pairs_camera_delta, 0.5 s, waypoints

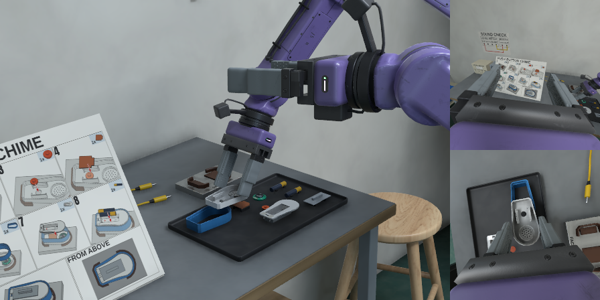R 15 71 1489, -33 94 -1, -70 -24 67, 54. L 43 -90 908, -85 -9 53, 53 -18 83, 94. Base. Camera 684, -4 -93 -37

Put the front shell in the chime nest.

R: position x=-35 y=-48 z=+128 rotation rx=+0.4 ry=-0.4 rz=-0.4 grip=-8 | L: position x=+0 y=+0 z=+0 | base forward=+0 left=+0 turn_left=+0.0
